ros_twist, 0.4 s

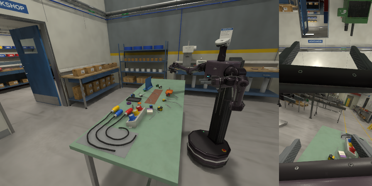R 471 -266 379, 37 93 -7, 88 -33 33, 110. L 451 243 377, 86 -50 -7, 50 86 8, 110. Base. Camera 1148 1109 652, -16 -92 -35, -98 18 -4

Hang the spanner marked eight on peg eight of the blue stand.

right_twist: {linear: {x: -0.001, y: -0.002, z: 0.000}, angular: {x: 0.00, y: 0.00, z: 0.00}}
right_gripper: {position: 0.110}
left_twist: {linear: {x: -0.001, y: -0.002, z: 0.001}, angular: {x: 0.00, y: 0.00, z: 0.00}}
left_gripper: {position: 0.110}
cmd_vel: {linear: {x: 0.022, y: 0.020}, angular: {z: -0.023}}
